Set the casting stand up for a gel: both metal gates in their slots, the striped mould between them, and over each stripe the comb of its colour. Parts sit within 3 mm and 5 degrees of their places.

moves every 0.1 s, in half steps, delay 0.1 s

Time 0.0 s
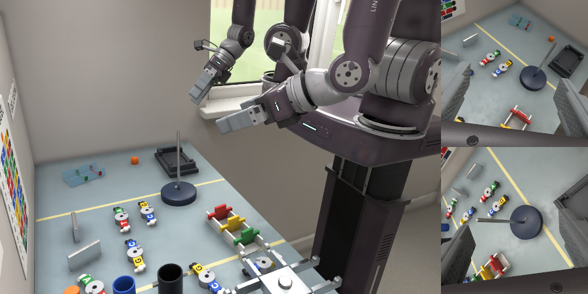C525 R484571480445574463499544590094e527459496 L509555401425550544548495588094e566460385

hold
R495500491500498498500 L497494492500498502500
R488502481501494494500 L492488479498496504500
R474506463503486488500 L482478460493492507500
R460512443506480485500 L474468441491488511500
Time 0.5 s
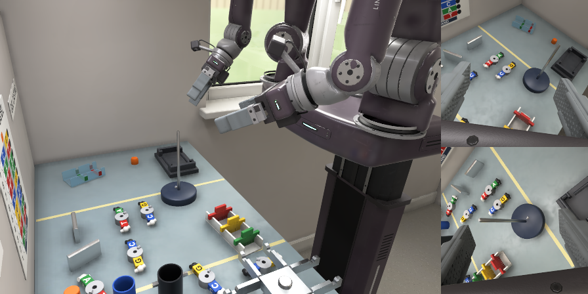C525 R482571477448576461498544590094e526459495 L507554398424549542546497589094e567459385

R448518428508476481500 L466458426489486513500
R442522421512474479500 L463454417488484515500
R438526421516476484500 L466458424488484515500
R438532421517478488500 L473464439491486513500
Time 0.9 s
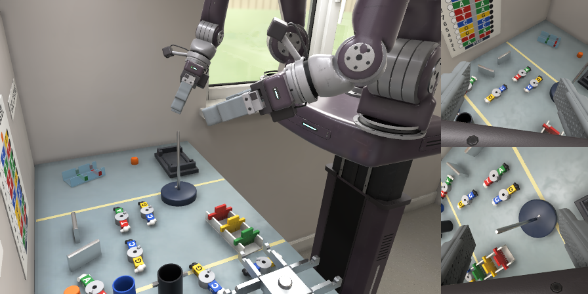C525 R469576461468586461487536592094e511461484 L500544381415544528536509593094e571457385

R438536423521482494500 L482474458493490509500
R436536427522484500500 L491484475497494506500
R436536427521486508500 L497492490
R434538426521488514500
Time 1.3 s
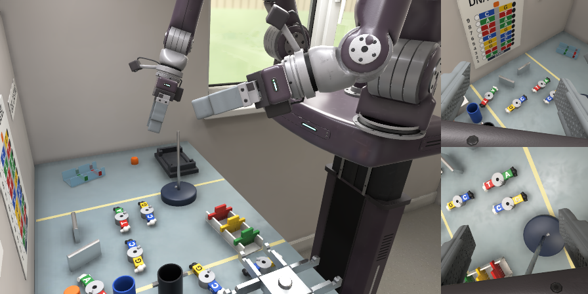C525 R456585445473592471476522594094e499468470 L497541374412541523531513594094e571457385

R432538426518488518500
R430536426514490524500 L504498500
R429536428509490527500
R433538430505490531500
